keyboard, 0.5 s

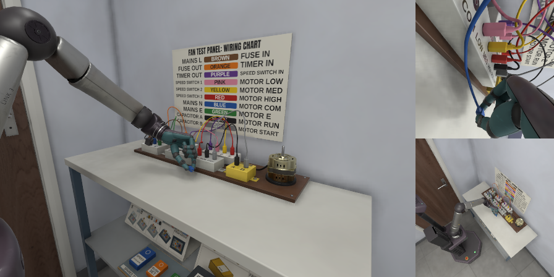R -60 259 637, 35 67 -66, 88 0 47, 0, tips 15 35 124, 16 58 126, 6 44 66, -9 41 58, -22 41 52. Base. Camera 302, 0 25 97, 100 0 0

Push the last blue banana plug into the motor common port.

> a16 r16 w19 i11 q6 j12 x1 thumb 1 -1 1 middle 0 1 -3 ring -1 1 0 little 0 1 -1
